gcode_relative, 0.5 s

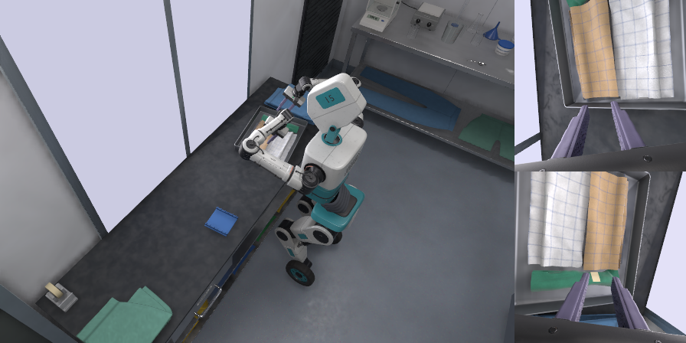R 493 -252 162, 39 15 -91, 90 15 41, 40. L 440 2 159, 42 1 -91, -89 -22 -41, 40. Base. Camera -290 1231 1639, 33 -53 -78, -81 -58 6

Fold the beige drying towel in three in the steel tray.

T1 G91 G1 X-16.4 Y-17.3 Z52.3 A-0.1 B2.9 C0.4 S79.4
T2 G91 G1 X-21.6 Y10.5 Z53.4 A-1.2 B3.1 C-0.1 S78.9
